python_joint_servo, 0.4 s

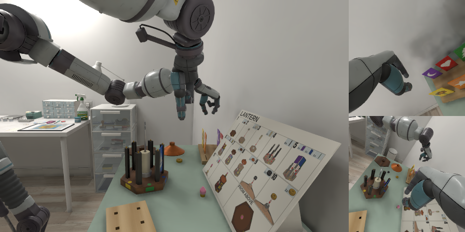R joints 116 52 -109 94 122 -50 -47, 719 -199 285, 0 0 -100, 25 97 0, 3, tips 21 41 153, 24 76 155, 9 55 93. L joints 68 27 -40 78 10 -76 21, 928 284 211, 12 38 -92, -99 1 -12, 8, tips 21 -38 153, 23 -78 155, 8 -54 93. Torso joints 522. Base. Camera 657 -726 371, 7 98 -18, 100 -7 2
right.servo_j([2.025, 0.915, -1.894, 1.644, 2.121, -0.872, -0.827])
right.gripper.move(0.003)
right.move_thumb(0.021, 0.041, 0.153)
right.move_index(0.024, 0.076, 0.155)
right.move_middle(0.009, 0.055, 0.093)
left.servo_j([1.188, 0.465, -0.694, 1.364, 0.176, -1.331, 0.372])
left.gripper.move(0.008)
left.move_thumb(0.021, -0.038, 0.153)
left.move_index(0.023, -0.078, 0.155)
left.move_middle(0.008, -0.054, 0.093)
torso.move(0.522)
base.move(0.000, 0.000, 0.000)

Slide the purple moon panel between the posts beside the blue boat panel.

right.servo_j([2.024, 0.915, -1.894, 1.644, 2.122, -0.872, -0.829])
right.gripper.move(0.004)
right.move_index(0.023, 0.076, 0.155)
left.servo_j([1.218, 0.367, -0.753, 1.210, 0.058, -1.248, 0.411])
left.move_thumb(0.021, -0.037, 0.153)
